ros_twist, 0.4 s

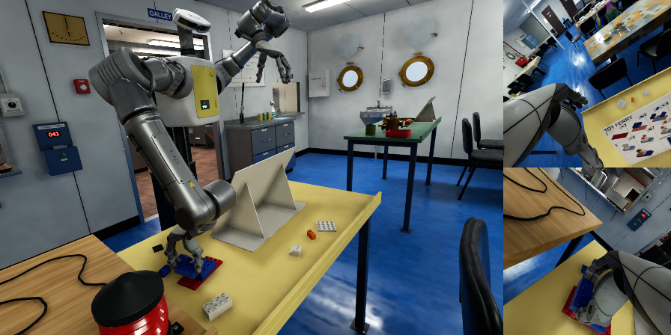R 307 -576 60, -3 1 -100, -98 18 3, 57, tips 13 14 134, 26 87 135, 8 87 135, -11 47 60. L 433 -42 542, -9 5 -99, -97 21 10, 104, tips 9 10 133, 25 -112 135, 6 -113 135, -11 -113 131. Base. Camera 683 -1054 477, -32 91 -27, 95 31 -8

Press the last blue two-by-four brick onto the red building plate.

right_twist: {linear: {x: 0.001, y: 0.000, z: -0.032}, angular: {x: -0.03, y: -0.01, z: -0.07}}
right_gripper: {position: 0.042}
right_thumb: {thumb_x: 0.000, thumb_y: 0.000, thumb_z: 0.000}
right_index: {index_x: 0.000, index_y: 0.000, index_z: 0.000}
right_middle: {middle_x: 0.000, middle_y: 0.000, middle_z: 0.000}
right_ring: {ring_x: 0.000, ring_y: 0.000, ring_z: 0.000}
left_twist: {linear: {x: 0.000, y: 0.000, z: 0.000}, angular: {x: 0.00, y: 0.00, z: 0.00}}
left_gripper: {position: 0.104}
left_thumb: {thumb_x: 0.000, thumb_y: 0.000, thumb_z: 0.000}
left_index: {index_x: 0.000, index_y: 0.000, index_z: 0.000}
left_middle: {middle_x: 0.000, middle_y: 0.000, middle_z: 0.000}
left_ring: {ring_x: 0.000, ring_y: 0.000, ring_z: 0.000}
cmd_vel: {linear: {x: 0.000, y: 0.000}, angular: {z: 0.000}}
